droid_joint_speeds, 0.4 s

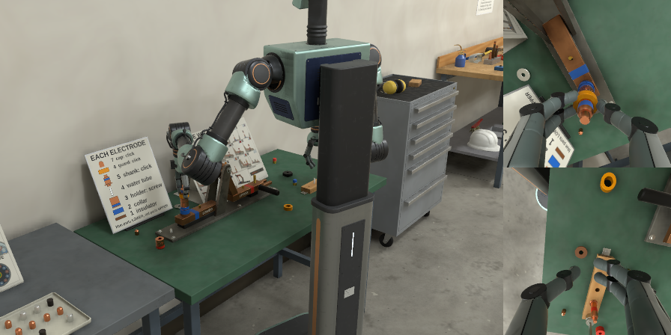R joints -21 -3 130 -3 -110 -32, 293 -229 147, -1 0 -100, 87 50 -1, 19, tips 0 -18 146, 12 18 147, -12 17 147. L joints -15 40 118 40 -96 3, 344 363 149, 0 -2 -100, -97 25 -1, 24, tips 0 21 144, 12 -20 146, -12 -21 146. Torso joints 825. Base. Camera -1293 1143 940, 78 -51 -36, -55 -83 -1

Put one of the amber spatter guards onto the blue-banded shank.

[0.00, 0.00, 0.00, 0.00, 0.01, 0.00, 0.85, 0.000, 0.000, 0.000, 0.000, 0.000, 0.000, 0.000, 0.000, 0.000, 0.01, 0.01, 0.01, 0.01, -0.01, 0.01, 0.92, 0.000, 0.054, 0.029, 0.000, -0.044, 0.019, 0.000, -0.045, 0.020, 0.002, 0.000, 0.000, 0.000]
